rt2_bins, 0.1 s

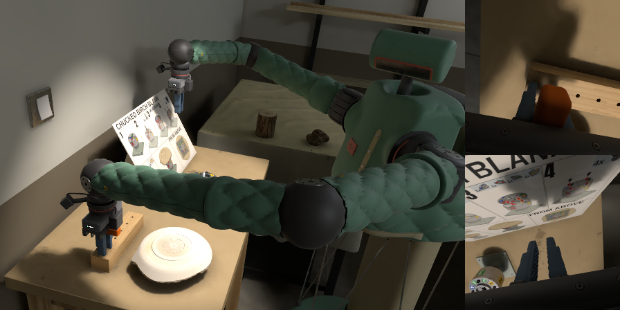R 707 -358 241, 0 0 -100, -43 -90 0, 14. L 929 177 58, 1 0 -100, -41 -91 0, 19. Camera 823 977 739, -22 -87 -45, -98 20 10

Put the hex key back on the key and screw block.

0 128 128 128 128 128 128 223 128 128 128 128 128 128 153
